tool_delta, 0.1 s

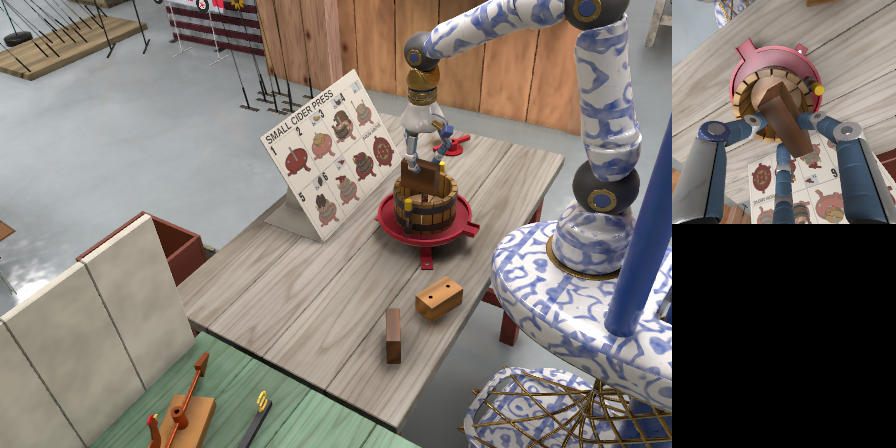R 137 689 1071, 0 100 -1, -100 0 6, 39, tips 0 -29 147, 22 12 147, -25 14 147. Base. Camera 914, -5 62 78, 100 8 0

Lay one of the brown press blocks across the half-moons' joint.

R498500515501498499485t500503499i492495497m505501499 B500500500
